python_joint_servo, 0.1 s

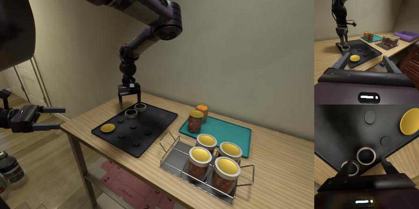R joints 61 54 -90 81 -63 -13 -78, 463 -333 67, 0 0 -100, -20 98 0, 88. L joints 36 48 -110 109 16 18 30, 249 -61 155, 12 -98 -17, -99 -12 0, 100. Torso joints 934. Base. Camera -285 -307 476, 85 -20 -48, -22 -98 3
right.servo_j([1.061, 0.949, -1.578, 1.414, -1.101, -0.220, -1.358])
right.gripper.move(0.088)
left.servo_j([0.633, 0.836, -1.919, 1.900, 0.286, 0.311, 0.521])
left.gripper.move(0.100)
torso.move(0.934)
base.move(0.000, 0.000, 0.000)

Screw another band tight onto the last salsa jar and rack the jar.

right.servo_j([1.049, 0.951, -1.583, 1.410, -1.076, -0.221, -1.377])
